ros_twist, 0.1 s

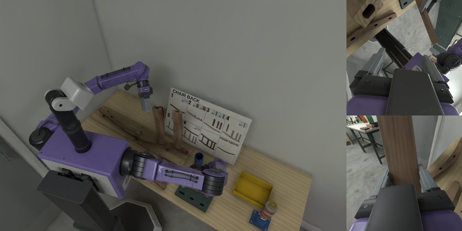R 192 -384 223, -48 85 -21, 86 51 8, 66. L 413 -125 471, -59 -28 -76, -58 -52 63, 90. Base. Camera -341 -524 1381, 62 20 -76, 28 -96 -3

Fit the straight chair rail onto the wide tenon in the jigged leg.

right_twist: {linear: {x: 0.077, y: 0.205, z: 0.054}, angular: {x: 0.27, y: 1.28, z: -0.16}}
right_gripper: {position: 0.056}
left_twist: {linear: {x: 0.000, y: 0.000, z: 0.000}, angular: {x: 0.00, y: 0.00, z: 0.00}}
left_gripper: {position: 0.090}
cmd_vel: {linear: {x: 0.000, y: 0.000}, angular: {z: 0.00}}
